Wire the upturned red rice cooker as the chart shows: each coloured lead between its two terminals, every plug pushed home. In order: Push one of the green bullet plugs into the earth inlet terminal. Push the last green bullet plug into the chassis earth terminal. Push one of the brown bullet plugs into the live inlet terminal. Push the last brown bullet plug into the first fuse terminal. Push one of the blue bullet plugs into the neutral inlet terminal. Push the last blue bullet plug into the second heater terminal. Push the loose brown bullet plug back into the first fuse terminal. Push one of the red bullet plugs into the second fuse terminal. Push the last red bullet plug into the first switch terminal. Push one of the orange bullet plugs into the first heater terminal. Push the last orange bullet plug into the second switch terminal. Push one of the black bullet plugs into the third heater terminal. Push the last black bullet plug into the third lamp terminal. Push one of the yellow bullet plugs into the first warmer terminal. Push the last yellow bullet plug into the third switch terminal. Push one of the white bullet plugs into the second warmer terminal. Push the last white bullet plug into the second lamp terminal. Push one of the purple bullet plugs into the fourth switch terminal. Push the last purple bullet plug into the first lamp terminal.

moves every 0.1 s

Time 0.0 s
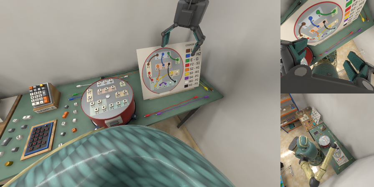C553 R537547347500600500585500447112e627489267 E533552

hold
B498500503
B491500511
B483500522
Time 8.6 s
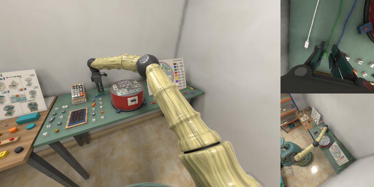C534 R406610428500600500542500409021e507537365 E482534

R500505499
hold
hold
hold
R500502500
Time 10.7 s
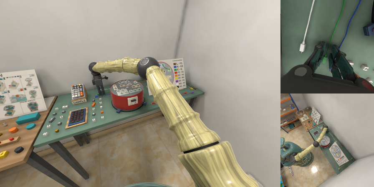C534 R406616428500600500542500409021e507539366 E482534

R500500500500500500487
hold
hold
R500499500
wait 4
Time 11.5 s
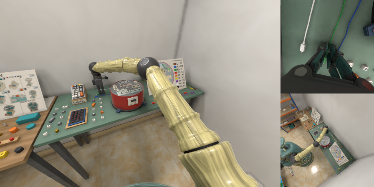C534 R406616428500600500542500409010e508539366 E482534

R500484499
R500466500501499500500
R500449500501496501500
R499441501500493500500
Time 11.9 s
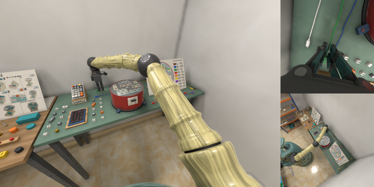C534 R406603428499600501545501411010e508534365 E482534

R499438502499492500500
R498437501500491500500
R499437501501491500500
R498436501501492501500e487479484
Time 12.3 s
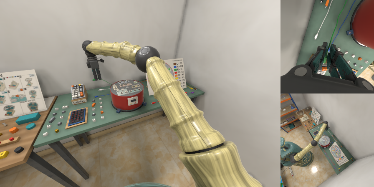C534 R406580428499600501555501416010e505526360 E482534

R499438500504492503500
R499437500508492505500
R501436500511492507500
R500437500512492507500
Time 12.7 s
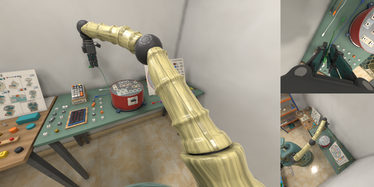C534 R406549429491599511565514425010e507514354 E482534

R499437500512492507500
R500437500513492508500
R500438500514493508500
R501436499514494508500e516472484
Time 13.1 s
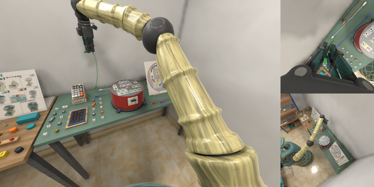C534 R405522429478594527570535438010e514502349 E482534

R500437498515495508500e516473483
R501437498516495508500e518474484
R503437497516496507500
R504440494515498505500
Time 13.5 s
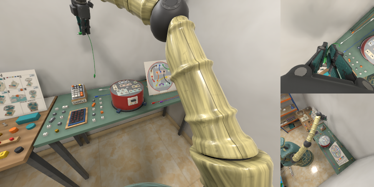C534 R406495428465582545569555453010e520491341 E482534

R508453486511499497500
R512474482505498488500
R508511486499497480500
R503544493494495475500
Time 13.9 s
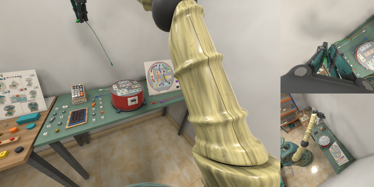C534 R410484422475582552578549461010e518486335 E482534

R498562498491494473500
R497563500492494474500
R496562499494493475500
R496562499497493478500e478516505
